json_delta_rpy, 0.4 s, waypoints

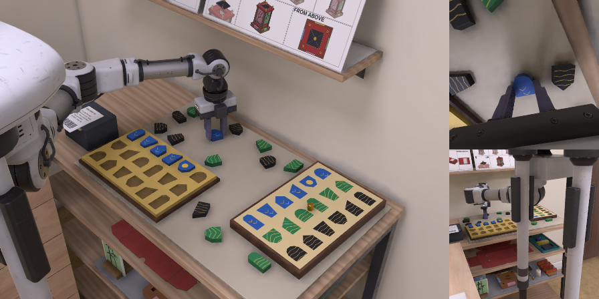R 857 -38 828, 0 -1 -100, 84 -54 0, 35. Base. Camera -192 -720 1722, 68 42 -61, 53 -85 1

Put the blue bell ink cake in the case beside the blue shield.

{"arm": {"position": {"x": -13.7, "y": -5.2, "z": 21.7}, "rotation": {"roll": 0.0, "pitch": -0.1, "yaw": -4.8}, "grip": 0.26}, "base": {"forward": -0.2, "left": 0.0, "turn_left": 0.0}}
